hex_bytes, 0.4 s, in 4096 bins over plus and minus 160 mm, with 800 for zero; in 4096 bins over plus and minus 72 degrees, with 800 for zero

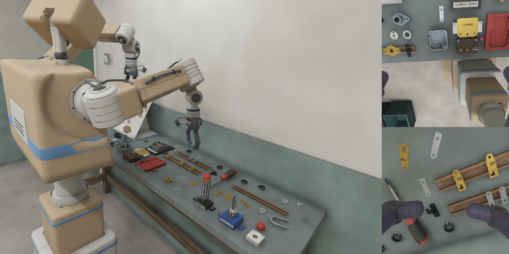R 39 425 985, 5 100 1, -36 1 93, 42, tips 0 -30 130, 0 29 131. L -291 242 1185, 0 100 0, 71 0 -70, 126, tips 0 75 146, 0 -74 147. Base. Camera 569, 2 32 95, 100 -7 0

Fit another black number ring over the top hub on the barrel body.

8209907FA7F37F77D2AA38008008008008008007FF7FB801800800800000800800800800800800800800800
